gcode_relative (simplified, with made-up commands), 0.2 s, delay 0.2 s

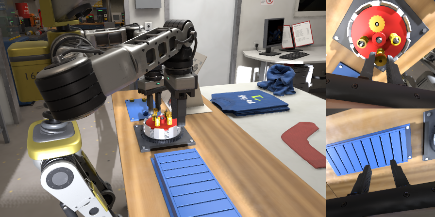R 261 -384 201, 1 0 -100, 19 98 1, 40. L 314 -86 106, 0 0 -100, -96 -28 0, 24. Base. Camera -13 -915 468, 37 85 -37, 91 -41 -2

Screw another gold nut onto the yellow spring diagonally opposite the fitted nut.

T2 G91 G1 X-0.4 Y-0.1 Z-0.2 A-0.3 B0.0 C-24.1 S0.4
